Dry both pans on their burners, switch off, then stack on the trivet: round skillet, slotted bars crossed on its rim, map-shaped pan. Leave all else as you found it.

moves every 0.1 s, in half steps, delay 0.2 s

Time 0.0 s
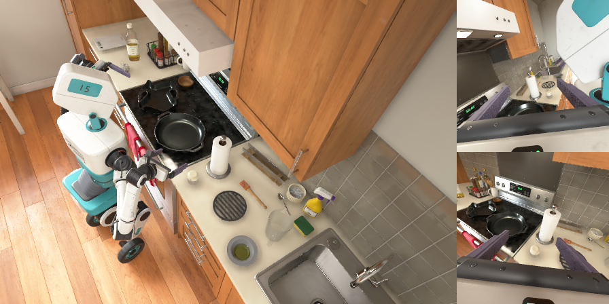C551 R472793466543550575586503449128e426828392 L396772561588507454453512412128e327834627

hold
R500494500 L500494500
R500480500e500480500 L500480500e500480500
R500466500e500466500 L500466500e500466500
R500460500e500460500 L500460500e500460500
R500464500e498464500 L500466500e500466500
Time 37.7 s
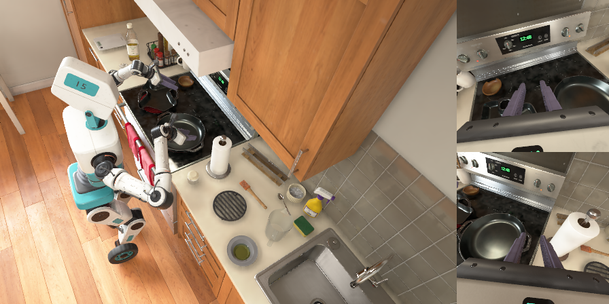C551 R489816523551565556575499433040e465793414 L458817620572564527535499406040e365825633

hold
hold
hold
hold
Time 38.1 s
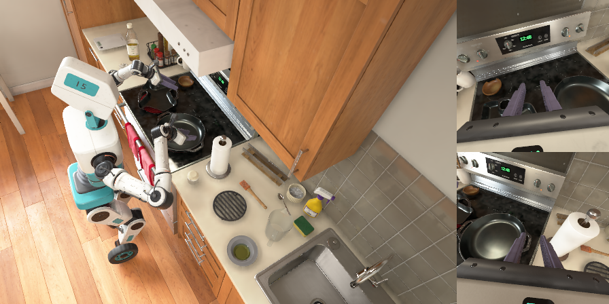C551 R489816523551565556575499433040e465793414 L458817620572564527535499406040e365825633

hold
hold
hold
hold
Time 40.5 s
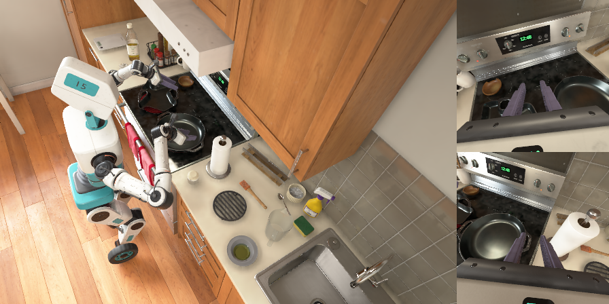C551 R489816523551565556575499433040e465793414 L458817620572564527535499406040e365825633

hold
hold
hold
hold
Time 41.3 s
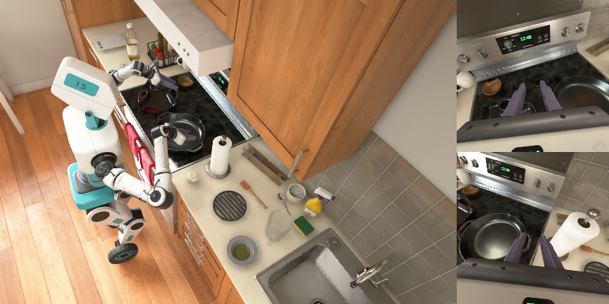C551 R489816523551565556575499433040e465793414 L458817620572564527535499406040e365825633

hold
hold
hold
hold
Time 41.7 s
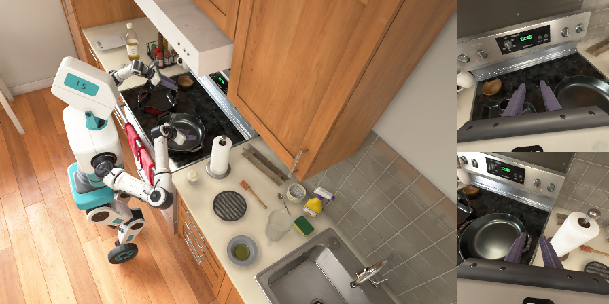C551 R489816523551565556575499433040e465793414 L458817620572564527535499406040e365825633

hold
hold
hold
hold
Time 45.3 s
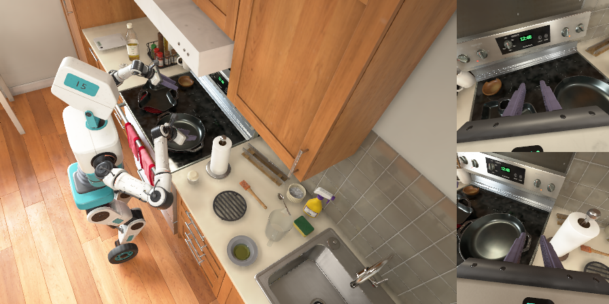C551 R489816523551565556575499433040e465793414 L458817620572564527535499406040e365825633

hold
hold
hold
hold
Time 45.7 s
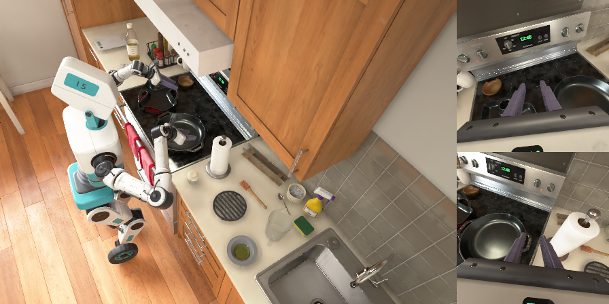C551 R489816523551565556575499433040e465793414 L458817620572564527535499406040e365825633

hold
hold
hold
hold
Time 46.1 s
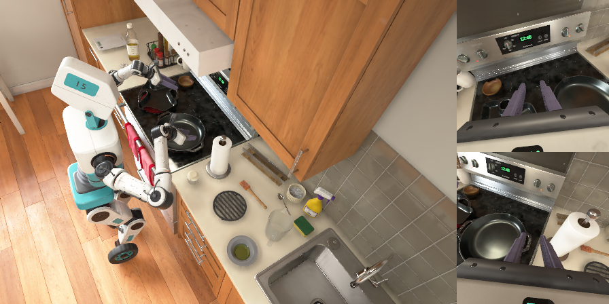C551 R489816523551565556575499433040e465793414 L458817620572564527535499406040e365825633

hold
hold
hold
hold
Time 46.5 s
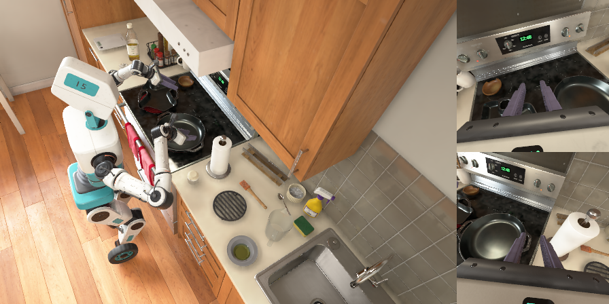C551 R489816523551565556575499433040e465793414 L458817620572564527535499406040e365825633

hold
hold
hold
hold
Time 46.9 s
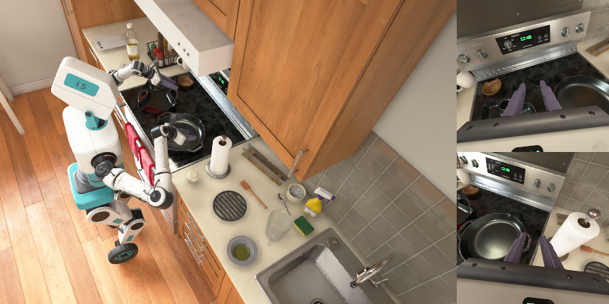C551 R489816523551565556575499433040e465793414 L458817620572564527535499406040e365825633

hold
hold
hold
hold
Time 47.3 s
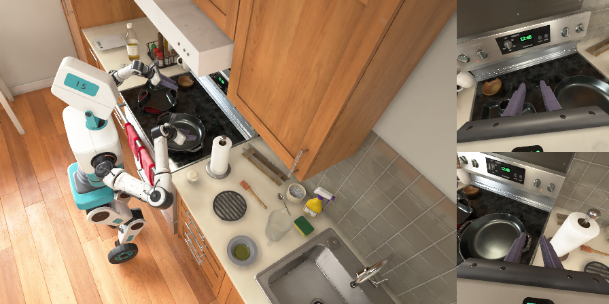C551 R489816523551565556575499433040e465793414 L458817620572564527535499406040e365825633

hold
hold
hold
hold
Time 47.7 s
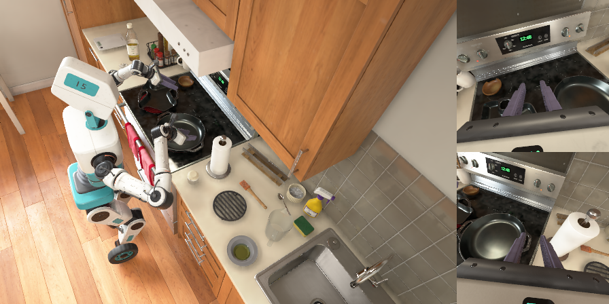C551 R489816523551565556575499433040e465793414 L458817620572564527535499406040e365825633

hold
hold
hold
hold
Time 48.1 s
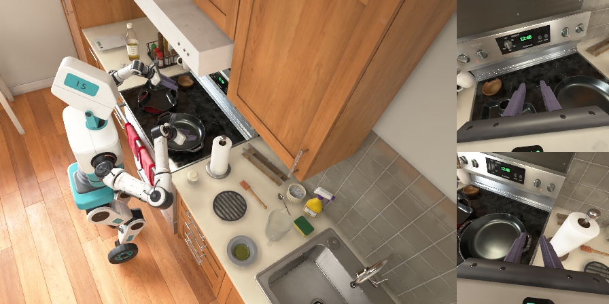C551 R489816523551565556575499433040e465793414 L458817620572564527535499406040e365825633

hold
hold
hold
hold
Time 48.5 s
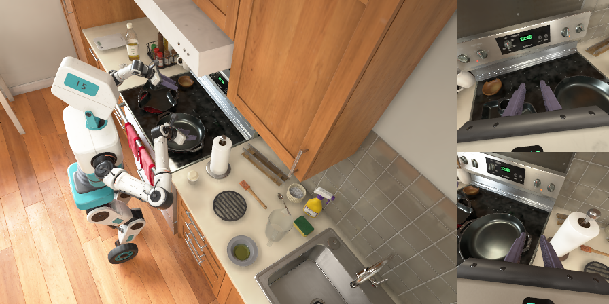C551 R489816523551565556575499433040e465793414 L458817620572564527535499406040e365825633

hold
hold
hold
hold
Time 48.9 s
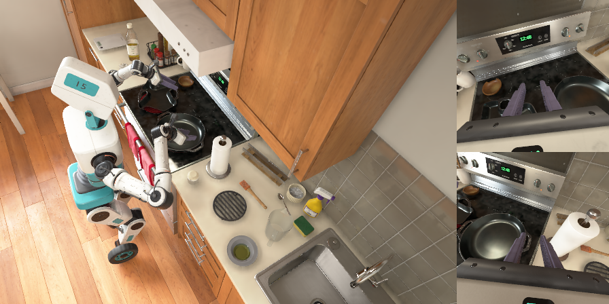C551 R489816523551565556575499433040e465793414 L458817620572564527535499406040e365825633

hold
hold
hold
hold
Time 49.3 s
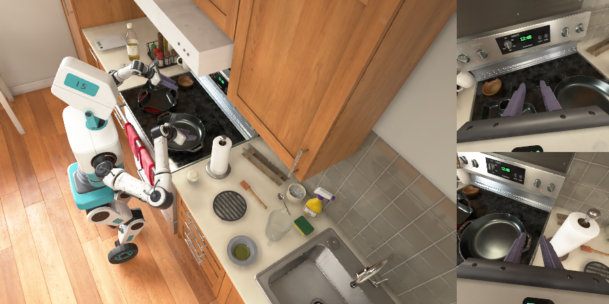C551 R489816523551565556575499433040e465793414 L458817620572564527535499406040e365825633

hold
hold
hold
hold
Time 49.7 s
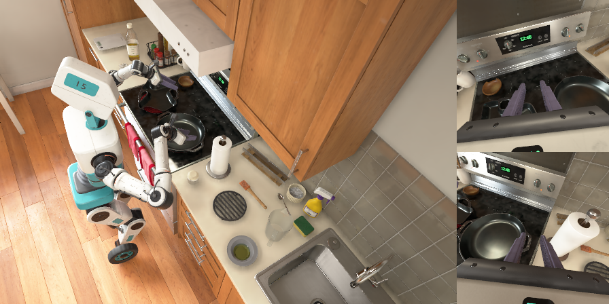C551 R489816523551565556575499433040e465793414 L458817620572564527535499406040e365825633

hold
hold
hold
hold
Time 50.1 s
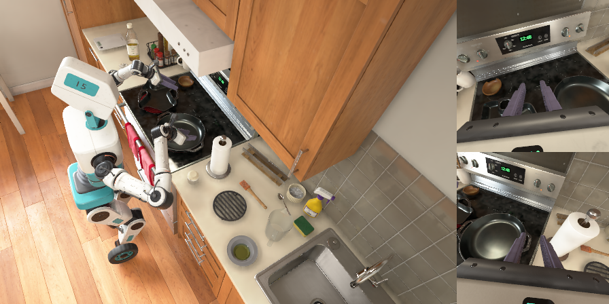C551 R489816523551565556575499433040e465793414 L458817620572564527535499406040e365825633

hold
hold
hold
hold
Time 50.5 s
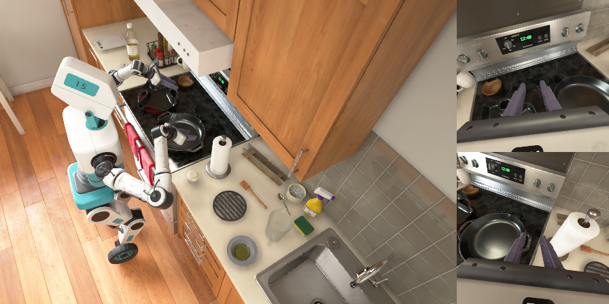C551 R489816523551565556575499433040e465793414 L458817620572564527535499406040e365825633

hold
hold
hold
hold
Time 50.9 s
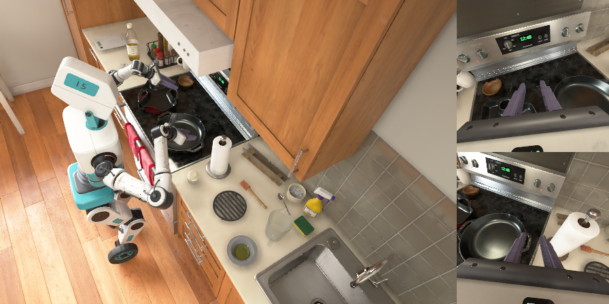C551 R489816523551565556575499433040e465793414 L458817620572564527535499406040e365825633

hold
hold
hold
hold
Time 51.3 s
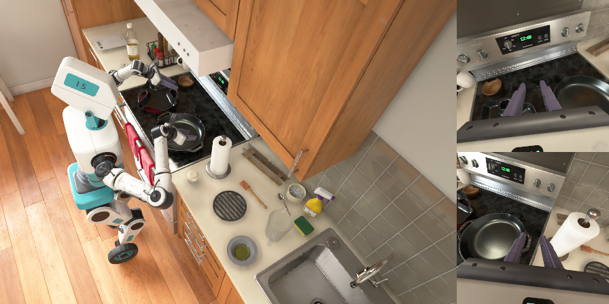C551 R489816523551565556575499433040e465793414 L458817620572564527535499406040e365825633

hold
hold
hold
hold
